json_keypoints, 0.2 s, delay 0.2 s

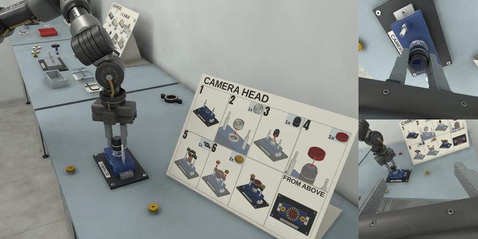R 512 -339 1173, 59 75 -30, 77 -64 -6, 110. L 590 106 907, 0 0 -100, 100 -2 0, 29. Camera 889 -715 1414, -13 88 -45, 99 15 0
{"right": {"points": [441.0, -428.8, 1209.5, 462.1, -297.9, 1177.2, 562.1, -380.6, 1169.1]}, "left": {"points": [589.9, 106.2, 1027.0, 614.2, 105.3, 907.0, 565.5, 106.1, 907.0]}}

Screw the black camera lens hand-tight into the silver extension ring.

{"right": {"points": [441.4, -428.6, 1209.4, 462.6, -297.7, 1177.1, 562.5, -380.5, 1168.9]}, "left": {"points": [589.9, 106.2, 1026.8, 595.4, 98.2, 906.8, 584.1, 114.7, 906.8]}}
